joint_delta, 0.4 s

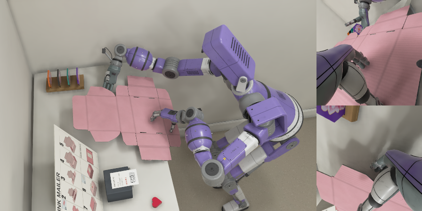R joints 93 31 7 46 67 -93 91, 700 -325 79, 41 91 5, 27 -7 -96, 96, tips 15 -12 123, 21 106 124, 4 106 125, -13 107 122. L joints 108 30 -83 130 29 -70 51, 461 -74 14, 32 -11 -94, -60 74 -29, 90, tips 15 6 124, 21 -99 125, 4 -99 126, -12 -100 122. Torso joints 291. Base. Camera 824 1065 1559, -18 -62 -76, -96 27 1

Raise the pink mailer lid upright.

R497460562423570530430500t500500500i500500500m500499500r500500500 L507501511484549511492499t500499500i500500500m500500500r500500500 B500500500
